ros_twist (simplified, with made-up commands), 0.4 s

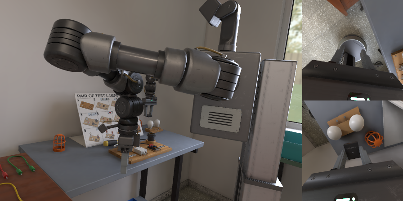R 531 -590 111, 1 -1 -100, 52 86 0, 39. L 336 213 83, 0 0 -100, 35 -94 0, 50. Base. Camera 63 834 403, 30 -95 -12, -95 -31 9

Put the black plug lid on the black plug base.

right_twist: {linear: {x: -0.093, y: 0.216, z: 0.028}, angular: {x: 0.01, y: 0.00, z: 1.38}}
right_gripper: {position: 0.029}
left_twist: {linear: {x: 0.000, y: 0.000, z: 0.000}, angular: {x: 0.00, y: 0.00, z: 0.00}}
left_gripper: {position: 0.050}
cmd_vel: {linear: {x: 0.000, y: 0.000}, angular: {z: 0.000}}
